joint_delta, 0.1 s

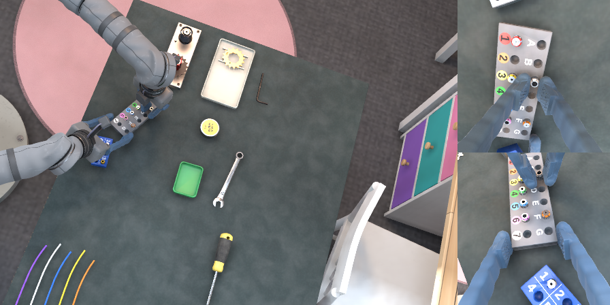R joints 42 13 -54 69 82 -56 -24, 626 79 23, 27 69 -67, 93 -36 0, 59. L joints 59 8 -44 42 75 -109 -55, 681 167 29, 0 0 -100, 93 -36 0, 10. Camera 875 -466 1576, 3 37 -93, 91 37 18

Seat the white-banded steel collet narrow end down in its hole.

R500500500500500500500495 L501503503512507485511499
